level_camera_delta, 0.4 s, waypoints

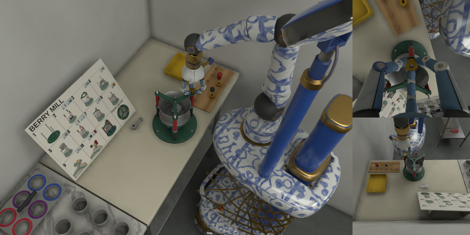R 71 1028 867, 1 100 0, 11 0 -99, 21, tips 0 -19 146, 17 9 147, -15 9 146. Base. Camera 1222, 0 82 58, 100 -1 0

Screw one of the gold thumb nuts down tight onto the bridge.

R501501501500599499485t501511495i485491492m511492494
